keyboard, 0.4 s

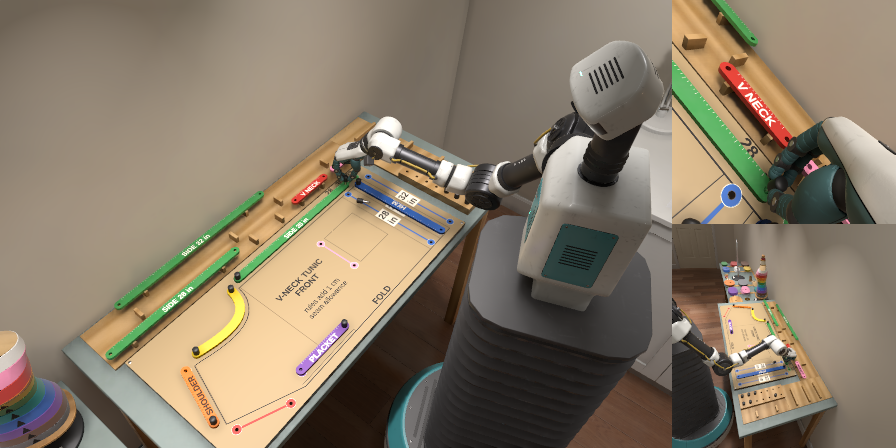R 32 1209 1267, -4 100 1, -94 -4 34, 7, tips 15 35 124, 24 57 125, 7 58 125, -10 43 56, -22 42 51. Base. Camera 1248, 0 75 66, 100 0 0

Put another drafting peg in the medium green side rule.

> f11 x7 middle -1 -1 0
